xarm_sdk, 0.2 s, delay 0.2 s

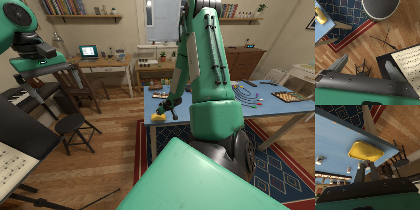R 440 -507 60, 55 -7 -83, 12 99 -1, 16. L 567 -95 393, 0 0 -100, 0 100 0, 110. Camera 99 -60 595, 48 -60 -64, -78 -63 0
right.set_servo_cartesian([440.3, -507.3, 60.4, -179.4, 33.6, 173.4])
right.set_gripper_position(127)
left.set_servo_cartesian([566.8, -94.6, 392.8, -179.9, 0.2, -180.0])
left.set_gripper_position(850)

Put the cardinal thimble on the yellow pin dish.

right.set_servo_cartesian([441.3, -506.7, 28.0, -178.9, 34.0, 173.7])
right.set_gripper_position(107)
left.set_servo_cartesian([566.8, -95.0, 392.8, -179.9, 0.1, -180.0])
